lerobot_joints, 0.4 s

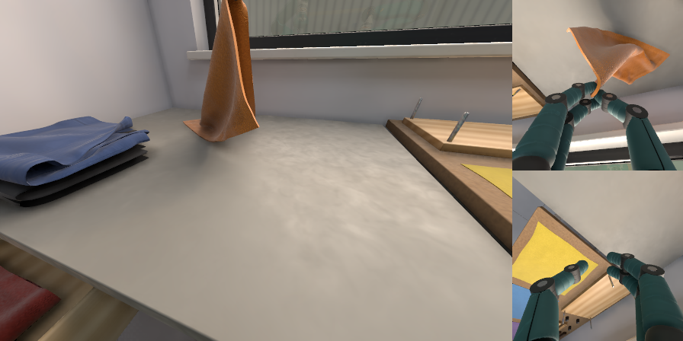R joints 130 81 -90 128 100 -80 30, 431 -196 1015, 23 -1 -97, 71 69 16, 27, tips 0 -23 145, 12 21 147, -12 21 147. L joints 115 60 -61 84 -86 97 117, 586 162 1097, 23 -10 -97, 41 91 1, 0, tips 0 3 145, 12 -8 148, -12 2 144. Torso joints 424. Base. Head 14 32. Camera 189 22 979, 83 21 -52, 25 -97 0
{"right_j1.pos": 129.8, "right_j2.pos": 81.2, "right_j3.pos": -89.7, "right_j4.pos": 127.8, "right_j5.pos": 100.2, "right_j6.pos": -80.1, "right_j7.pos": 29.6, "right_grip.pos": 21, "right_thumb_x.pos": 0.0, "right_thumb_y.pos": -22.5, "right_thumb_z.pos": 145.5, "right_index_x.pos": 11.5, "right_index_y.pos": 21.3, "right_index_z.pos": 146.6, "right_middle_x.pos": -11.5, "right_middle_y.pos": 21.1, "right_middle_z.pos": 146.8, "left_j1.pos": 115.1, "left_j2.pos": 60.3, "left_j3.pos": -61.1, "left_j4.pos": 84.4, "left_j5.pos": -85.6, "left_j6.pos": 97.1, "left_j7.pos": 117.4, "left_grip.pos": 0, "left_thumb_x.pos": 0.0, "left_thumb_y.pos": 2.8, "left_thumb_z.pos": 144.6, "left_index_x.pos": 11.5, "left_index_y.pos": -8.3, "left_index_z.pos": 147.6, "left_middle_x.pos": -11.5, "left_middle_y.pos": 1.9, "left_middle_z.pos": 144.3, "t1.pos": 424.0, "forward.pos": 0.0, "left.pos": 0.0, "turn_left.pos": 0.0, "pan.pos": 14.3, "tilt.pos": 31.5}

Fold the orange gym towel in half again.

{"right_j1.pos": 128.1, "right_j2.pos": 81.8, "right_j3.pos": -89.3, "right_j4.pos": 126.7, "right_j5.pos": 100.9, "right_j6.pos": -76.9, "right_j7.pos": 30.6, "right_grip.pos": 40, "right_thumb_x.pos": 0.0, "right_thumb_y.pos": -34.5, "right_thumb_z.pos": 145.5, "right_index_x.pos": 11.5, "right_index_y.pos": 33.3, "right_index_z.pos": 146.6, "right_middle_x.pos": -11.5, "right_middle_y.pos": 33.1, "right_middle_z.pos": 146.8, "left_j1.pos": 115.7, "left_j2.pos": 61.1, "left_j3.pos": -60.6, "left_j4.pos": 86.3, "left_j5.pos": -85.5, "left_j6.pos": 97.2, "left_j7.pos": 119.2, "left_grip.pos": 0, "left_thumb_x.pos": 0.0, "left_thumb_y.pos": -26.1, "left_thumb_z.pos": 124.1, "left_index_x.pos": 11.5, "left_index_y.pos": 19.8, "left_index_z.pos": 131.9, "left_middle_x.pos": -11.5, "left_middle_y.pos": 20.8, "left_middle_z.pos": 132.7, "t1.pos": 424.0, "forward.pos": -0.1, "left.pos": 0.0, "turn_left.pos": 0.0, "pan.pos": 14.4, "tilt.pos": 31.5}
